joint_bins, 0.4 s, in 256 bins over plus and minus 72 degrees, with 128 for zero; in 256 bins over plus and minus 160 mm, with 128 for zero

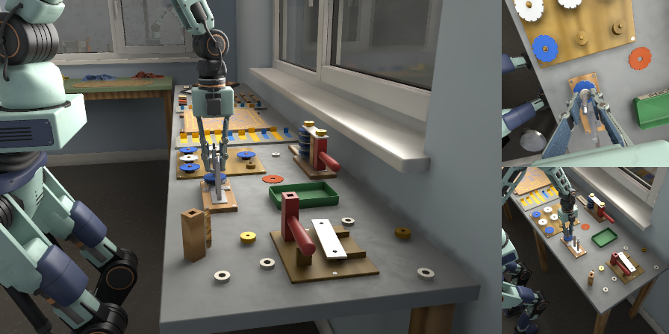R joints 23 35 21 122 -26 28 -71, 430 -29 64, 0 0 -100, 100 0 0, 23. Torso joints 336. Base. Camera 366 -1000 384, 15 93 -33, 99 -16 -1

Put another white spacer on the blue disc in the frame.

126 131 126 127 126 125 130 34 128 128 128 128
